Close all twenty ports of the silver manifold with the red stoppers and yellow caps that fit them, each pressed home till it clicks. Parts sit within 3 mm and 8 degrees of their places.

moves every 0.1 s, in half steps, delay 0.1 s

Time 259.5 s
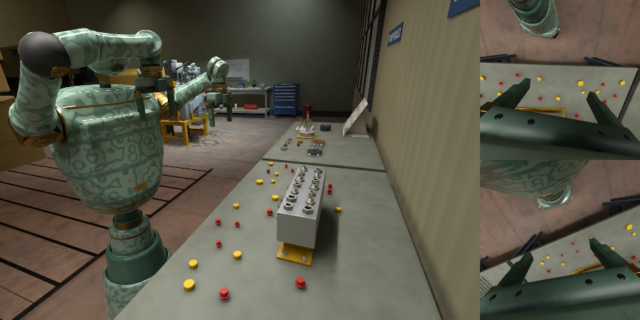C520 R428536455500600499554501584110e394489393 L477554508501600501554499584110e464507578

hold
R498494500 L498494500
R498482500e494480503 L498482500e500490500
R498468500e489462506 L498468500e502478502
R496454503e487450507 L496454501e500466500
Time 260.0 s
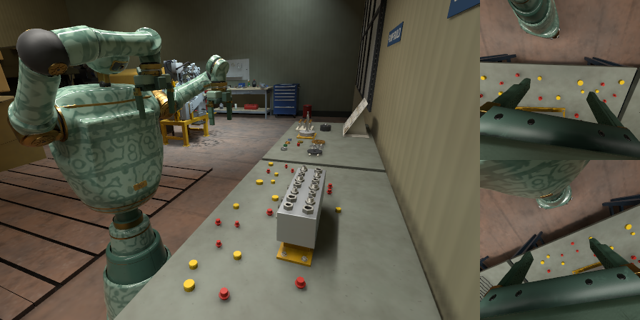C520 R428533455500600499554501584110e393487393 L477552508501600501554499584110e464506578

R496446501e485446509 L496444501e498460500
R498450500e487450507 L500450500e498460500
R500456500e491456506 L500458500e498462500
R500460500e493460503 L500460500e498464500
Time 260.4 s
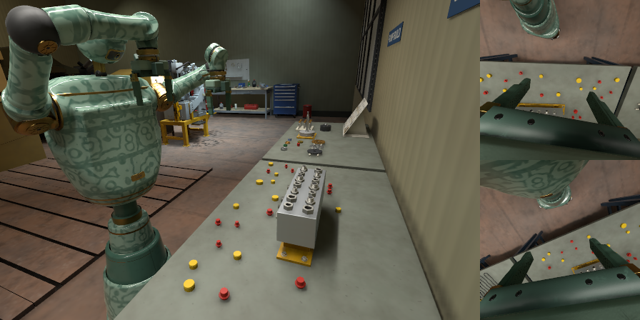C520 R427523456500600500554501584110e390477395 L476541508500600501554499584110e463498578

R500464500e494462503 L500462500e498466500
R500464500e494462503 L500464500e500466500
R500462498e494460503 L500462500e500464500
R500460498e494458503 L500460500e500464500
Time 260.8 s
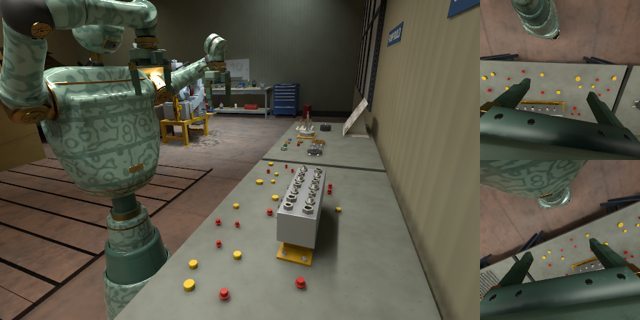C520 R427515456500600500554501584110e389468396 L477533508500600501554499584110e463491578

R500460500e494458503 L500460498e500464500
R500466500e496462503 L500466498e502468500
R500480500e500472500 L500480500e502478502
Le502494502
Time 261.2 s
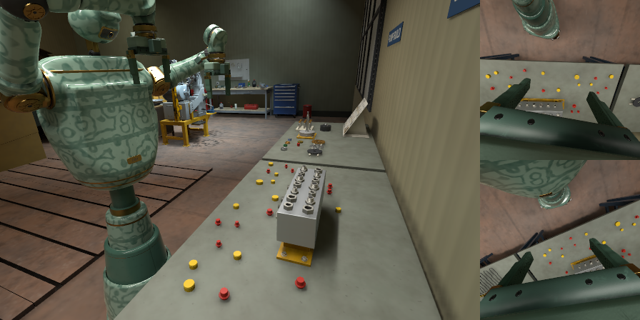C520 R427507456500600500554501584110e388460396 L477526508501600501554499584110e463483577

hold
hold
hold
hold
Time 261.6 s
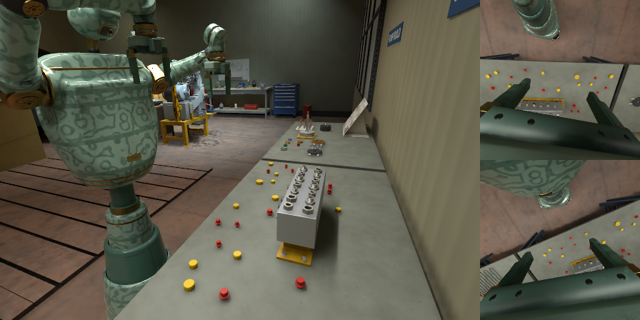C520 R428507455500600500554501584110e388458396 L477526508501600501554499584110e464482578

R492498481500502500500 L498498500500500500460
R488498460500506500500 L498498500500500500460
R480498437500510500500 L500498498500500500460
R472498418500512500500 L500498498500500500460
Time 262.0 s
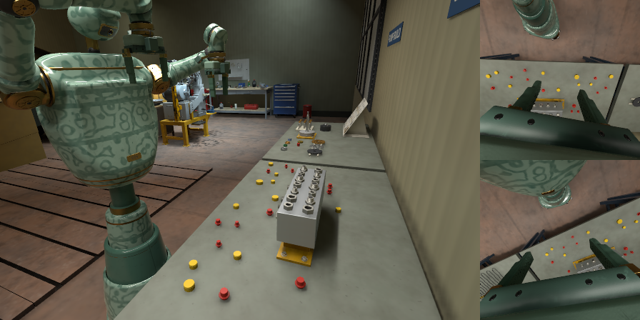C520 R426507450500600500557501582110e385458393 L477526508501600501554499584070e464482578

R470498408500512500500 L498500498500500500460
R469500402500512500500 L498500500500500500460
R468500400498514500500 L498498500500500500460
R468498400498514500500
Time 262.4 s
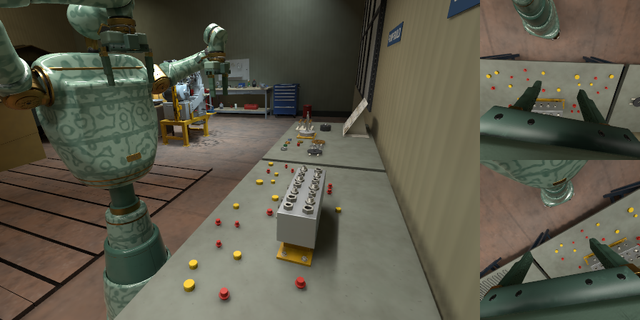C520 R420507430500600500564500577110e373461379 L477526508500600501554499584055e464482578

R467498403498514500500 L500498500500500500488
R467498401498514500500
R467498401498514500500
R468498400500514500500 L498500500
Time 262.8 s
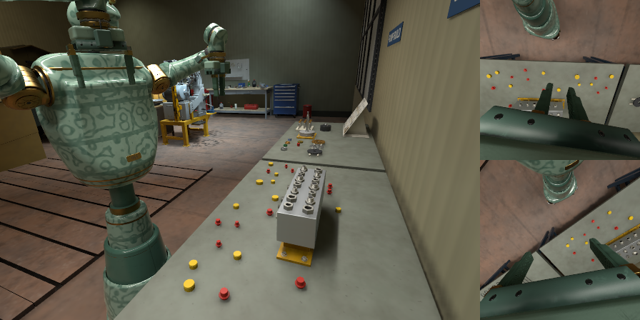C520 R413507410500600500572500570110e357464369 L477525508500600501554499584028e464482578

R468498400500514500500
R468498398498514500500
R468498400498512500500
R469498402498512500500
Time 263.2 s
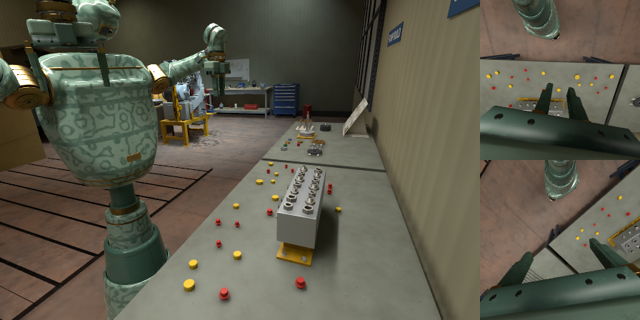C520 R406507389501600501578499562110e342469364 L477526508500600501554499584028e464482578

R470500408498512502500
R473498415498512502500
R481498432498510500500
R487498454498508500500
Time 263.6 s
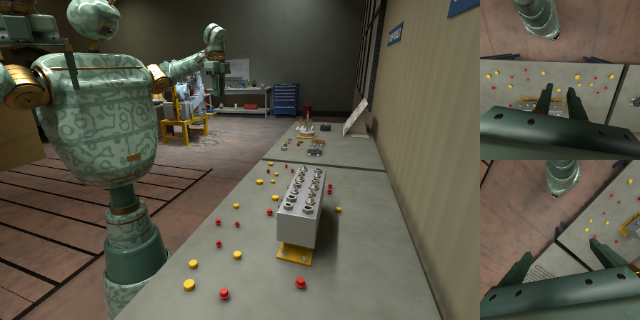C520 R400507370500600501583499555110e332473362 L477526508500600501554499584028e464482578

R491498475
hold
hold
R500498502498500500500
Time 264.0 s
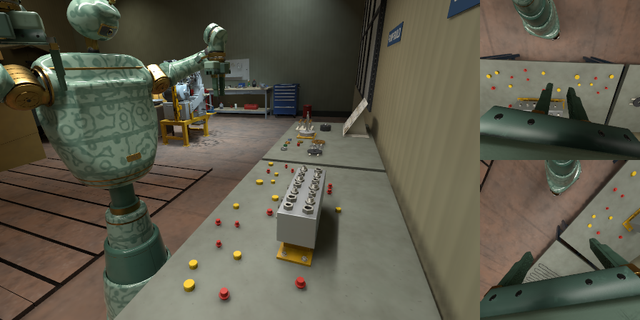C520 R399507366500600501585499553110e330473362 L477526508500600501554499584028e464482578

hold
R500500500 B502502498
B505504495
B509507492
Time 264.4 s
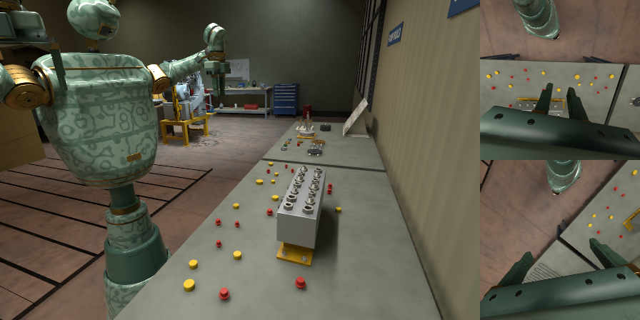C520 R399507366500600500585500553110e330473362 L477525508500600501554499584028e464482578

B513510489
B516513486
B520516483
B523518481
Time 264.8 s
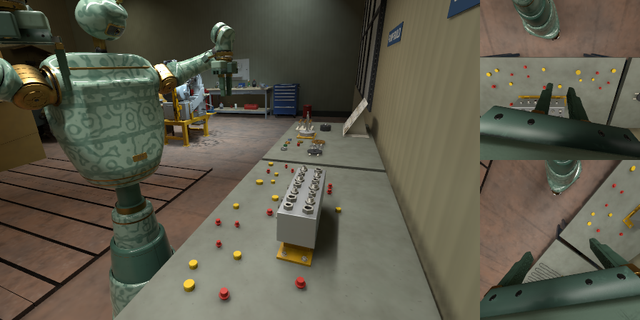C520 R402507365500600500587500550110e333473364 L486526504500600501557499582028e474482575

B525520478
B527522476
B530523475
B532524473
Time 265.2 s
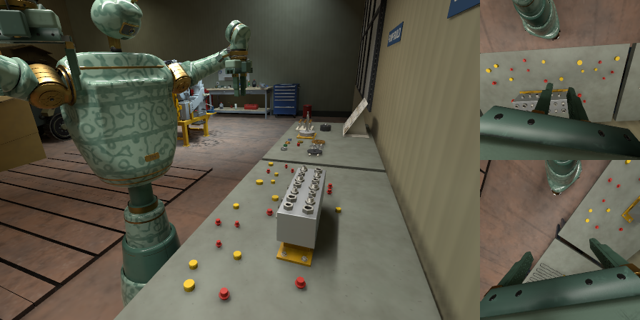C520 R408507364500600500590500544110e338473367 L500525497500600501563499578028e492482569

B532525472
B532526472
B532525472
B532525472
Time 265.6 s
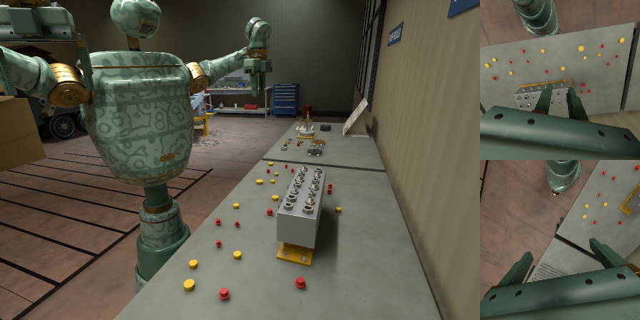C520 R415507362500600500593500537110e346473371 L518526487500600501569499573028e515482560

B531524473
B530523475
B528522477
B526520478
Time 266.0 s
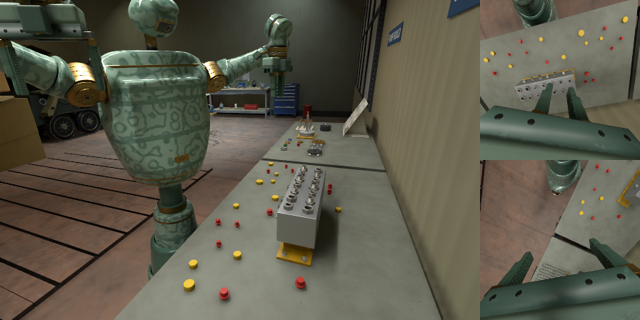C520 R422507360500600500596500529110e353473374 L534526477500600501574499567028e537482549

B523518480
B519516483
B516513486
B513510489
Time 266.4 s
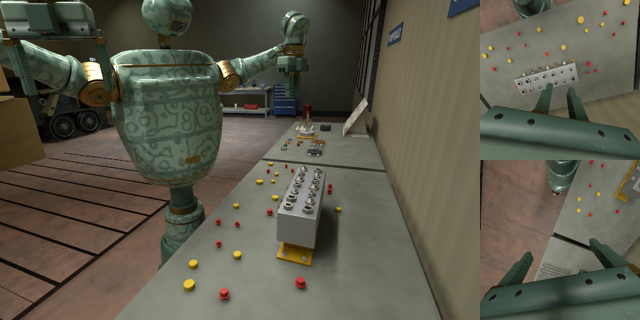C520 R426507358500600500597500524110e359473376 L545526468500600501578499563028e553482539

B509507492
B505504496
hold
hold
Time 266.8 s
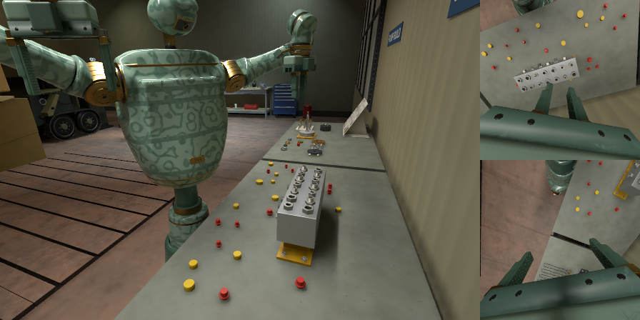C520 R428507357500600500598500522110e361473376 L549526465500600501579499561028e559482535

hold
hold
hold
L485494495500502500496
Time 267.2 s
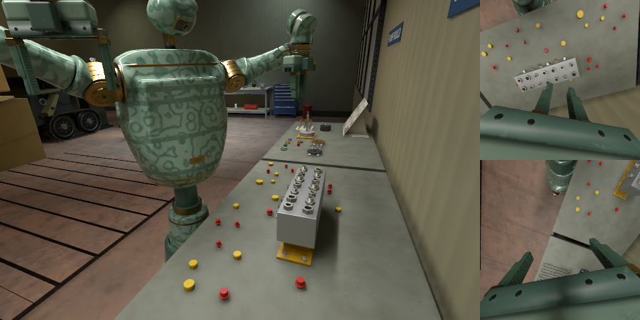C520 R428507357500600500598500522110e361473376 L549526465501600501579499561028e559482535

L469494486
L445512474500504500500
L431536466500506500500
L428554464500506500500
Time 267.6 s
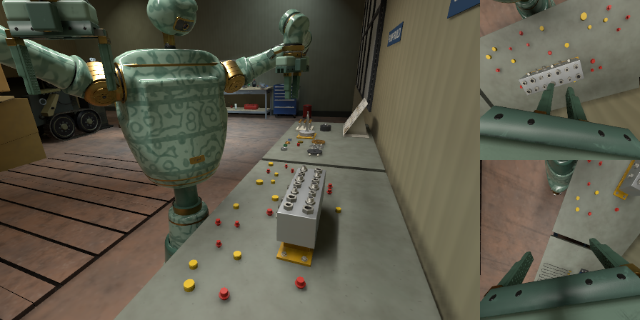C520 R428507357500600500598500522110e361473376 L540527461501600501580499560024e560480531

L431568466500506500500
L435576468498506501500
L439582471499506503500
L443586473499506503500
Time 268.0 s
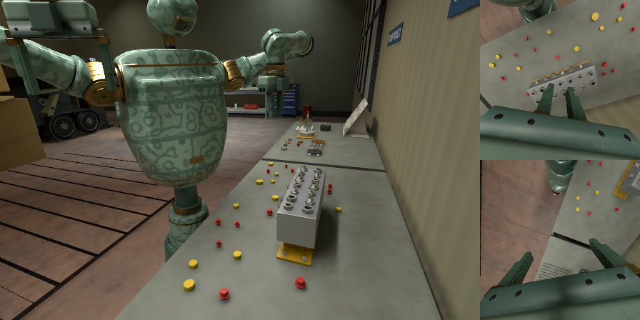C520 R428507357500600500598500522110e361473376 L526542454501600501583499556024e561479518

L448590475498506501500
L451594475498508501500
L455594478498508501500
L457596479498506501500
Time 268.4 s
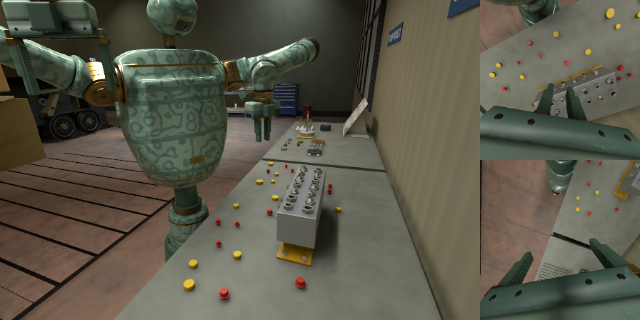C520 R428507357500600500598500522110e361473376 L515561449501600501586499551024e562485501

L457596479498506501500
L457596479498506501500
L457594479497506499500
L458596480497506499500
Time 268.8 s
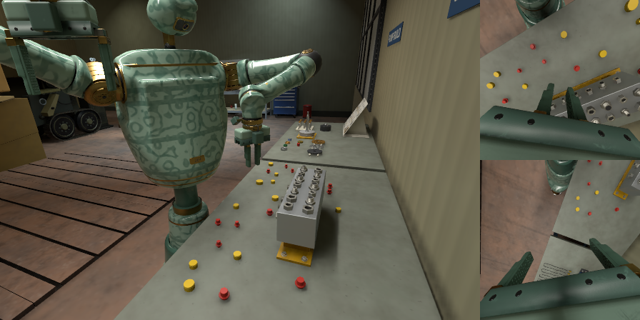C520 R428507357500600500598500522110e361473376 L506581444500600501588499547024e560497485

L458596480498506501500
L458596480498506501500e473586458
L460596479498506501500e467588464
L464590482498506501500e466576469
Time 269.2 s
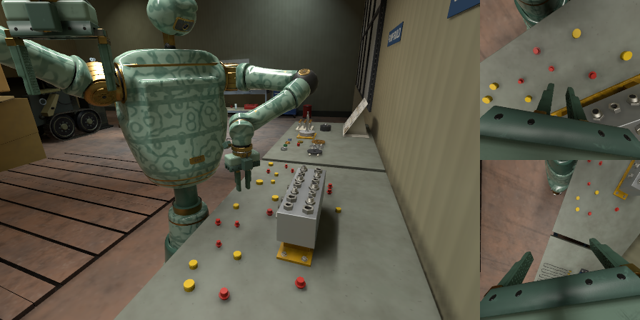C520 R428507357500600500598500522110e361473376 L497601440500600501590499543024e555513473

L469582483497506499500
L480566489497506499500
L490548494
L496526498
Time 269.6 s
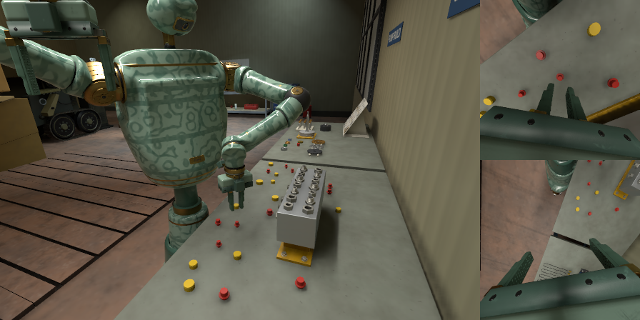C520 R428507357500600500598500522110e361473376 L492617437500600501592499539024e548527468

hold
hold
hold
L500510504
L502520508
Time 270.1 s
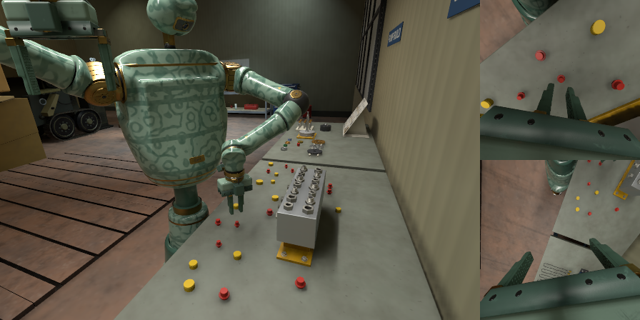C520 R428507357500600500598500522110e361473376 L491619437500600500592500539024e547530468

L503532505
L501538502
L498538501
L500534500
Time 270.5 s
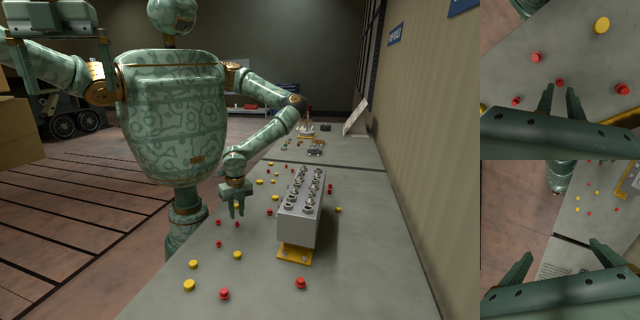C520 R428507357500600500598500522110e361473376 L492626438500600500592500539024e546534469

L500526500
L500516500
L500508500
L500504500
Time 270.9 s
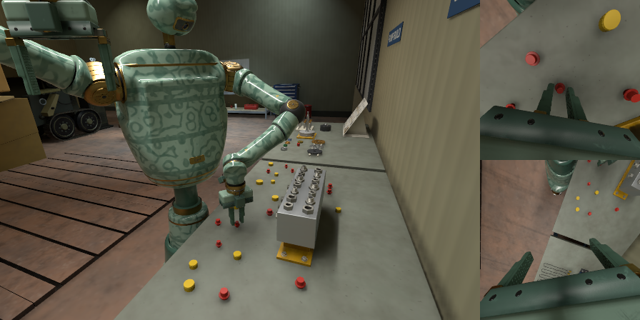C520 R428507357500600500598500522110e361473376 L492631438500600500592499539024e544538469

hold
hold
L500498500498500501476
hold
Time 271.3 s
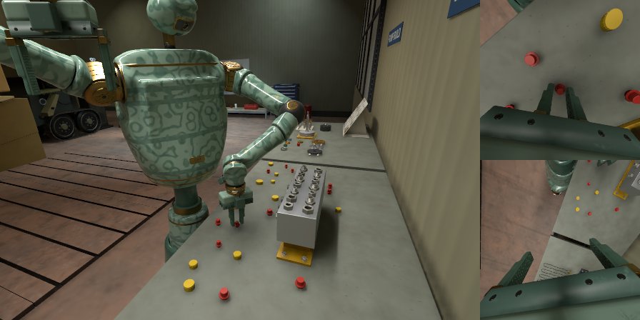C520 R428507357500600500598500522110e361473376 L492632438500600500592500539024e544538469

hold
hold
L501498502
L501484502
L501466502
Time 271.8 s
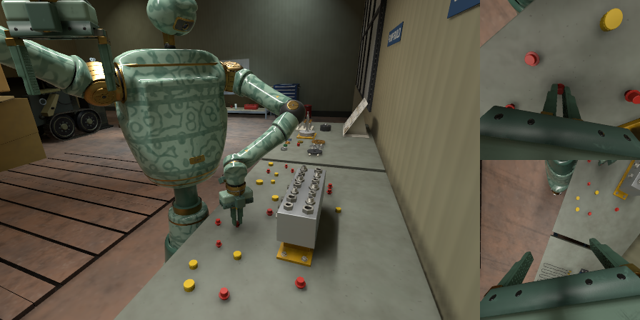C520 R428507357500600500598500522110e361473376 L492631438500600500592500539011e544538470

L504444500
L512424497
L523410496
L534404494
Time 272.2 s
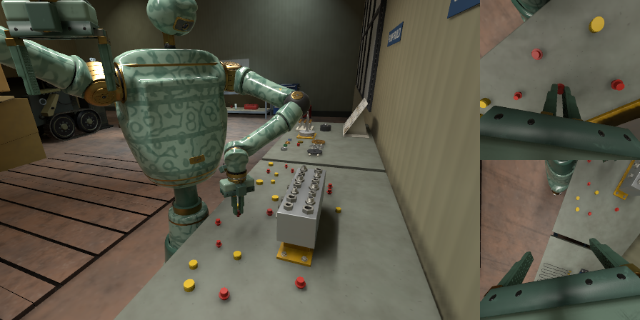C520 R428507357500600500598500522110e361473376 L494618437500600499592501539011e548531470

L542402492
L550404490
L560412488
L570420485
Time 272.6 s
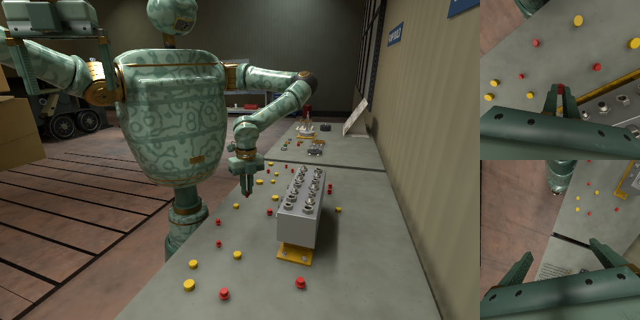C520 R428507357500600500598500522110e361473376 L503598435500600499592500539011e555515474

L581432480
L590442480
L595452479
L596462478
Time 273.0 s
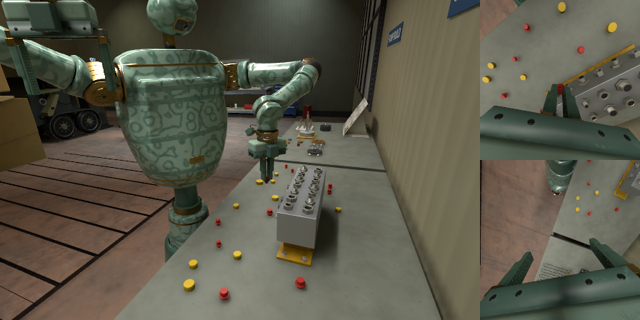C520 R428507357500600500598500522110e361473376 L521584431500600500592500539011e560504484

L599470475
L600478476
L596490478
L586502480497500499500
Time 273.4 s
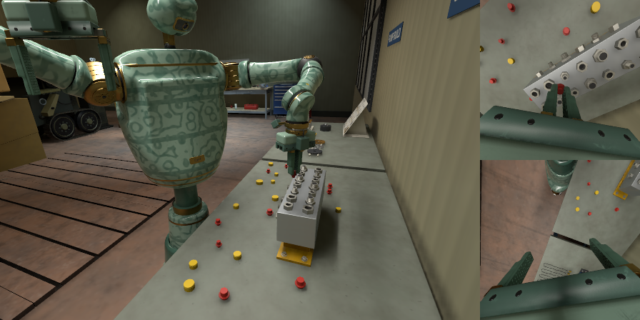C520 R428507357500600500598500522110e361473376 L542579426500600501592500540011e563502491

L561516485
L537524492
L516516495
hold
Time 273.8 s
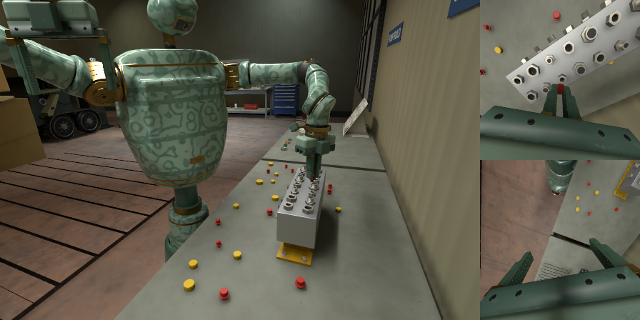C520 R428507357500600500598500522110e361473376 L553582423500600500592500539011e563505492

L498500501
hold
L501504502
L502520503
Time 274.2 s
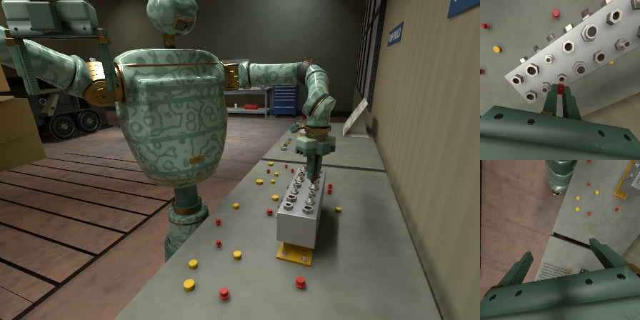C520 R428507357500600500598500522110e361473376 L553583423500600500592500540011e563506492

L503540505
L503548505
L502544503
L498536501
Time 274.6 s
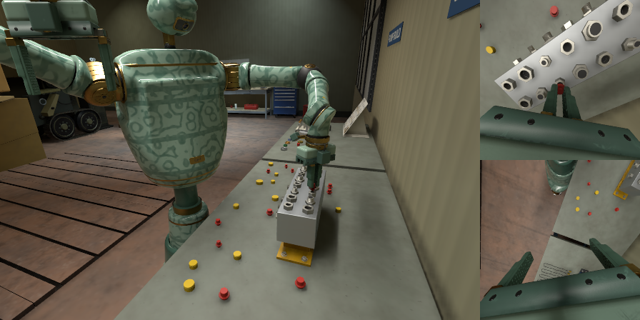C520 R428507357500600500598500522110e361473376 L554591424500600500592500539011e563510491

L498532501
L500526500
L499526503
L499524503
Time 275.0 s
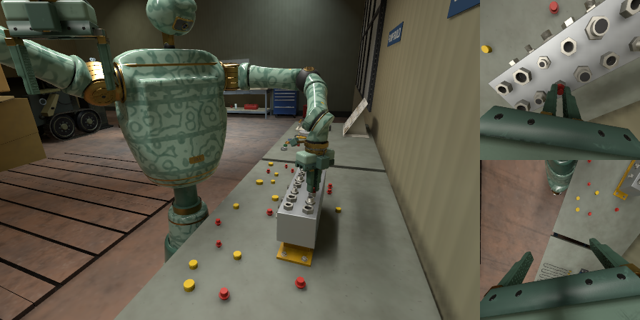C520 R427507358500600500598500522110e361473376 L554594424501600499592500540012e563512491

L499522503
hold
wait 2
L502502499
L501504502
